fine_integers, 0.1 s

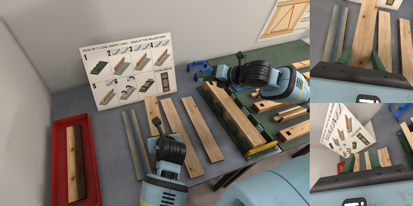R 547 15 204, 71 43 -55, -1 -79 -62, 40. L 416 252 65, 65 -9 -75, -14 -99 0, 57. Base. Camera 97 390 699, 60 -22 -77, -33 -94 1
54713,1549,20440,-23146,3415,-9696,4025,41609,25247,6476,28870,-2107,10859,5728,0,0,0

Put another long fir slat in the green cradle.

54706,1548,20433,-23145,3415,-9695,4026,41733,24235,7371,28431,-1651,10704,4731,4,0,0
